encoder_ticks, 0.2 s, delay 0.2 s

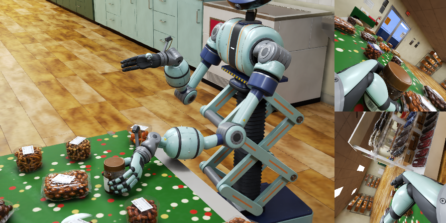R joints 26 13 -31 135 -7 -66 131, 542 -31 304, 60 79 13, 80 -56 -22, 96, tips 15 -12 123, 21 106 124, 4 106 125, -13 107 122. L joints 34 13 -5 67 -47 -49 141, 758 433 48, 94 8 -32, 8 -100 0, 57, tips 15 -5 124, 21 -76 125, 4 -78 125, -12 -84 122. Torso joints 246. Camera 962 1655 770, -29 -88 -37, -95 31 0
2346,2191,1699,3582,1973,1294,3533,96,15,-12,123,21,106,124,4,106,125,-13,107,122,2431,2196,1988,2811,1515,1489,3654,57,15,-5,124,21,-76,125,4,-78,125,-12,-84,122,246

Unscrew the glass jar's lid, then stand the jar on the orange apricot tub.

2346,2191,1699,3582,1973,1294,3533,96,15,-12,123,21,106,124,4,106,125,-13,107,122,2432,2196,1988,2811,1515,1489,3654,37,18,-49,117,20,-49,117,4,-60,121,-12,-75,121,246
